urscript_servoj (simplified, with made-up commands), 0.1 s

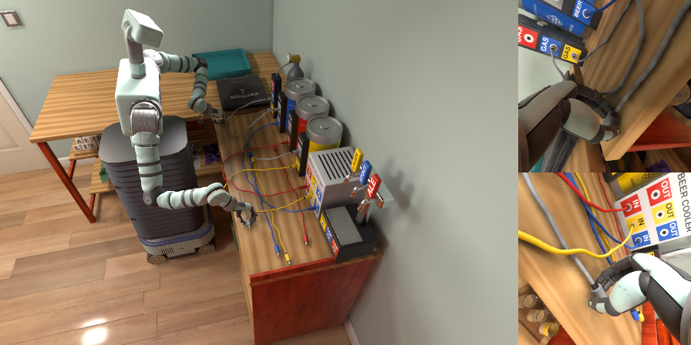R joints -3 28 35 107 59 -81 -11, 383 -552 14, 9 -32 -94, 99 10 6, 20, tips 13 23 104, 20 56 105, 5 56 105. L joints 64 44 -91 132 68 -137 148, 364 147 14, 6 31 -95, -100 0 -6, 20, tips 12 -23 105, 20 -56 105, 5 -56 105. Torso joints 236. Base. Camera 265 -1318 1114, 15 67 -72, 97 -22 -1
right: servoj([-0.0481, 0.4940, 0.6163, 1.8752, 1.0356, -1.4088, -0.1891])
right: rq_move(192)
right: set_thumb([0.013, 0.023, 0.104])
right: set_index([0.020, 0.056, 0.105])
right: set_middle([0.005, 0.056, 0.105])
left: servoj([1.1121, 0.7751, -1.5841, 2.3088, 1.1905, -2.3906, 2.5883])
left: rq_move(191)
left: set_thumb([0.012, -0.023, 0.105])
left: set_index([0.020, -0.056, 0.105])
left: set_middle([0.005, -0.056, 0.105])
set_torso([0.236])
set_base([0.000, 0.000, 0.0000])

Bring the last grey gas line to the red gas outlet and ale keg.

right: servoj([-0.0466, 0.4941, 0.6144, 1.8704, 1.0350, -1.4089, -0.1907])
right: rq_move(199)
right: set_thumb([0.013, 0.025, 0.104])
right: set_index([0.020, 0.053, 0.105])
right: set_middle([0.005, 0.053, 0.105])
left: servoj([1.1117, 0.7758, -1.5854, 2.3054, 1.1855, -2.3812, 2.5818])
left: rq_move(199)
left: set_thumb([0.013, -0.025, 0.105])
left: set_index([0.020, -0.054, 0.105])
left: set_middle([0.005, -0.054, 0.105])
set_base([0.000, 0.000, -0.0002])
